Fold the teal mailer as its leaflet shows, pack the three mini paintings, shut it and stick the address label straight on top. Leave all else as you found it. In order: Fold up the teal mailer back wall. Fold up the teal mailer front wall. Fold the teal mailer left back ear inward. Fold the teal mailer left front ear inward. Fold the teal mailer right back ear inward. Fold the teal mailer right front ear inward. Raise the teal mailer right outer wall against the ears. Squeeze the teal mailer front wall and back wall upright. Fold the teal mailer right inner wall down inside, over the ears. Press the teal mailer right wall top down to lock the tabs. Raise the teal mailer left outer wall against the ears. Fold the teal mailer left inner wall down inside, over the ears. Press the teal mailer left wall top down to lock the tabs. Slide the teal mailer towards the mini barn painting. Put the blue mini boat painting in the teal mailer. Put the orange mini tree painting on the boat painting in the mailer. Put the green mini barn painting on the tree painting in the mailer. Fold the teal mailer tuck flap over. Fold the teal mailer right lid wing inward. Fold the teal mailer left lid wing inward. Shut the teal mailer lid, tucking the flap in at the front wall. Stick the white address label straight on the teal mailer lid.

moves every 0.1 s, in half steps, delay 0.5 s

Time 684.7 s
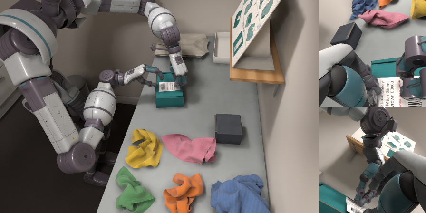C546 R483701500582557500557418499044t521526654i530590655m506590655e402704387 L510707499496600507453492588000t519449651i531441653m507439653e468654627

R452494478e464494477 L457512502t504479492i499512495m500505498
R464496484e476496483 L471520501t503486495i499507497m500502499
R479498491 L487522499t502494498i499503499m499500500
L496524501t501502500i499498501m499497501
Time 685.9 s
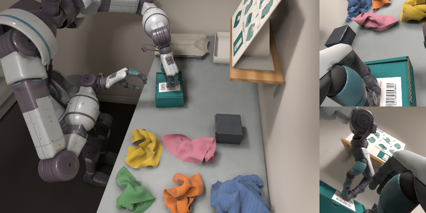C546 R462698491582557500557418499044t521526653i530590655m506591655e388702376 L499708499496600507453492588000t519452652i531440653m505438653e465655630

L458490500t503485495i499510496m501505497
L451500501t504476490i498516493m501508496
L457512502t503483493i498511495m501506497
L471522501t502492497i498505498m500502499e494504505
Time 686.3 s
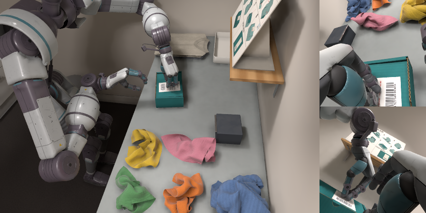C546 R463698491582557500557418499044t521526653i530590655m506591655e388702377 L499707499496600507453492588000t519451651i531436654m505437654e466654630

L486526501t501500500i498500500m500500501
L497524500t500504501i500498501m500498501
L500518500i500498501
L500518503
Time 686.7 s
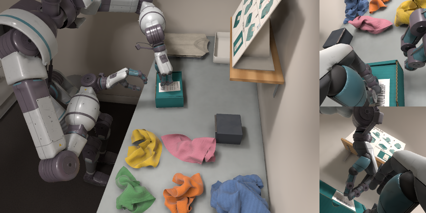C546 R463698491582557500557418499044t521526653i530590655m506591655e388702376 L491705499496600507453492588000t520447650i533439653m506438653e464654632

L500514503m500499501
L500506503t501500500
L500492503t501503500i502494502m500497501
L500472503t501512501i502484503m500487501
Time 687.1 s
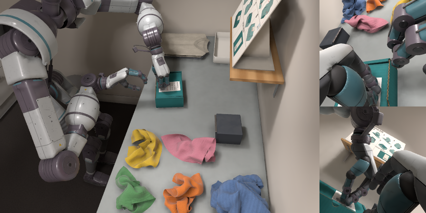C546 R463698491582557500557418499044t521526653i530590655m506591655e388702377 L488708499496600507453492588000t519450651i531439653m506438653e463655632

L505456506t501522502i501478502m500481501
L509450516t500522501i500477500m500477500
L517456530t500514500i498483499
L526462543t501506500i498491499m500490500
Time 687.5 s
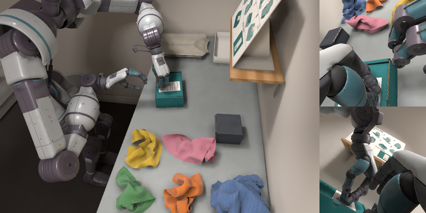C546 R463698491582557500557418499044t521526653i530590655m506591655e388702377 L488708499496600507453492588000t519451651i531438654m506437654e463655632

L533470555m500496500
L535470559t501500500i499500499
L535472559
L535472559e471456538
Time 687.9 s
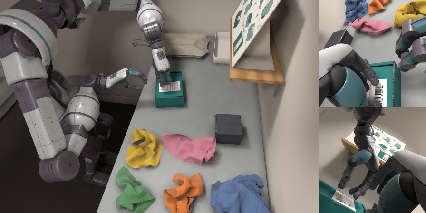C546 R463698491582557500557418499044t521526653i530590655m506591655e388702377 L489700501496600507453492588038t520473653i532414656m506415655e464652633

L535472559t501499500i500501500
L535472559
L534474557
L533474555
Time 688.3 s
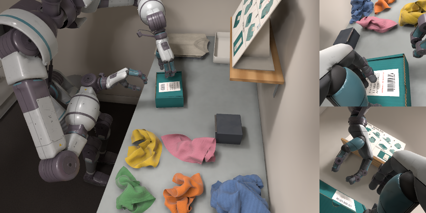C546 R463698491582557500557418499044t521526653i530590655m506591655e388702376 L495693512496600507453492588047t521476653i530408655m506409655e459645641

L527478547
L520484535
L511492519
hold
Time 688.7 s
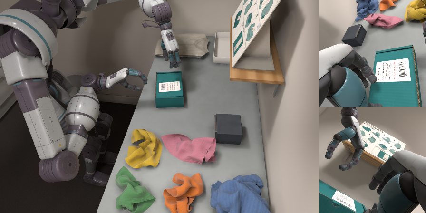C546 R463698491582557500557418499044t521526653i530590655m506591655e388702376 L502688524496600507453492588045t521475653i530409654m506409655e453637648

hold
hold
hold
hold
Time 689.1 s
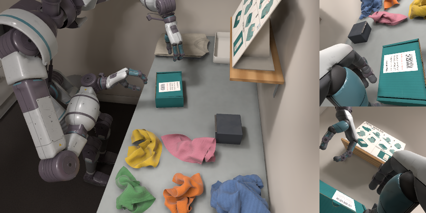C546 R463698491582557500557418499044t521526653i530590655m506591655e388702376 L507684532496600507453492588045t522475653i530409654m506409655e448632653

hold
hold
hold
hold
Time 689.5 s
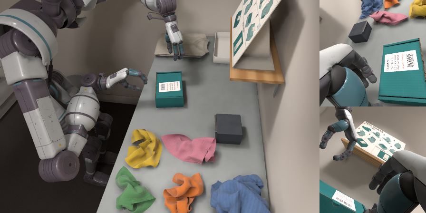C546 R463698491582557500557418499044t521526653i530590655m506591655e388702376 L507683533496600507453492588045t522475653i530409654m506409655e447632653

hold
hold
hold
hold
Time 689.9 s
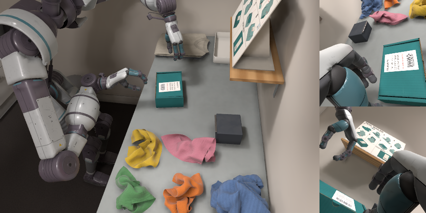C546 R463698491582557500557418499044t521526653i530590655m506591655e388702377 L507683533496600507453492588045t522475653i530409654m506409655e447632653

done
